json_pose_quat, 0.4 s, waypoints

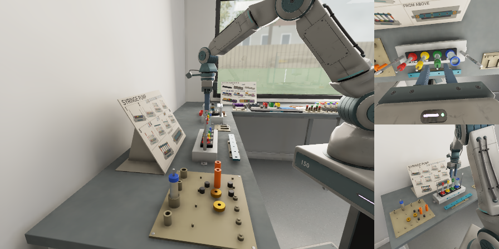R 440 -385 197, -1 1 -100, -34 -94 0, 35. Camera 679 421 338, -17 -95 -26, -98 18 -1
{"arm": {"position": [0.440, -0.385, 0.197], "rotation": [0.002, -0.985, 0.170, 0.004], "gripper": 0.035}}

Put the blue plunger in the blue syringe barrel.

{"arm": {"position": [0.470, -0.325, 0.224], "rotation": [0.002, -0.985, 0.171, 0.005]}}
